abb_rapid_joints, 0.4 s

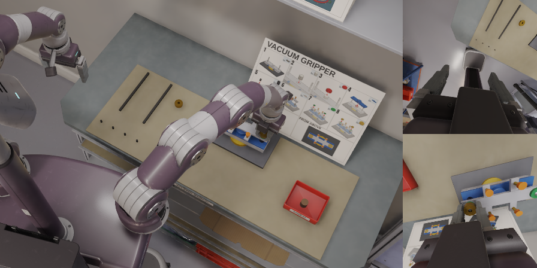R joints 31 62 22 55 0 42 166, 494 -452 115, 0 0 -100, 30 95 0, 29. L joints -8 1 28 102 0 49 7, 396 142 370, 0 0 -100, 0 -100 0, 94. Torso joints 920. Base. Camera -349 -407 1627, 46 9 -88, 25 -97 3
T_ROB_R: MoveAbsJ [31.2,62.0,22.1,54.5,-0.1,41.5,166.4], vmax, fine, tool0;
T_ROB_R: g_MoveTo 29.0;
T_ROB_L: MoveAbsJ [-7.7,0.6,28.2,102.0,0.3,48.8,7.5], vmax, fine, tool0;
T_ROB_L: g_MoveTo 94.0;
Set_torso [920.2];
Set_base [0.0,0.0,0.0];

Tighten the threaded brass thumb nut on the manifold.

T_ROB_R: MoveAbsJ [31.2,62.0,22.0,54.5,-0.1,41.7,165.4], vmax, fine, tool0;
T_ROB_R: g_MoveTo 44.0;
